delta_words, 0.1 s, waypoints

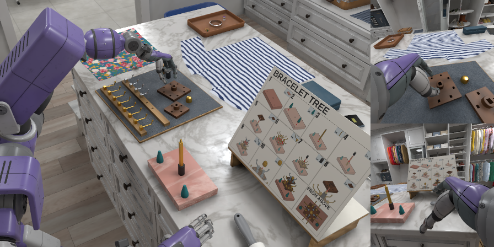R -6 863 612, 8 64 77, 88 -41 25, 96, tips 15 -12 123, 21 106 124, 4 106 125, -13 107 122. L -66 934 1402, 31 90 -30, -70 0 -72, 24, tips 15 -20 125, 15 -74 126, 6 -44 74, -10 -40 66. Base. Camera 1904, 0 64 77, 100 0 0

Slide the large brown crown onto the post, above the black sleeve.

R right 0 tipnear 1t500500500i500500500m500500500r500500500 L right 5 down 14 near 6 open 1t500500500i500501500m500500500r500500500 B500500500
